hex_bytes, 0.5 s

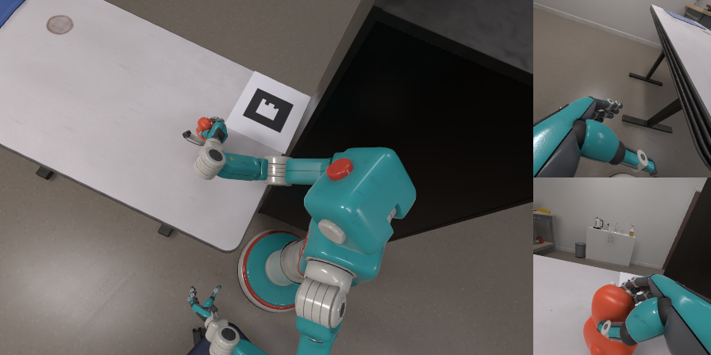R -39 794 424, -43 71 56, 66 -17 73, 36, tips 10 7 82, 14 53 83, 2 52 82, -9 50 80, -18 49 72. L -23 947 6, 15 47 87, 91 -40 6, 63, tips 10 8 81, 14 -69 82, 3 -70 83, -8 -70 80, -19 -69 68. Camera 1707, 14 93 33, 99 -15 0

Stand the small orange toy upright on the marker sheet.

779AB383150473EB2AA95800800800800800800800800800800800800800800800800800800800800800000800800800800800800800800800800800800800800800
